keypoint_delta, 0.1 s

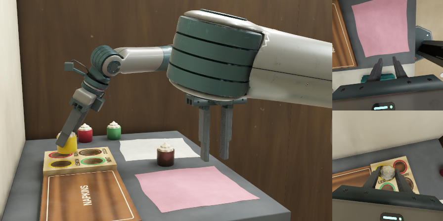R -288 269 992, -49 87 5, 10 0 100, 54. L 113 245 780, 0 100 0, 95 -1 32, 37. Base. Camera 368, 0 18 98, 100 -1 0

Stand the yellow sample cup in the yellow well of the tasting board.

R487513481501500502495500489 L500500500 B500500500
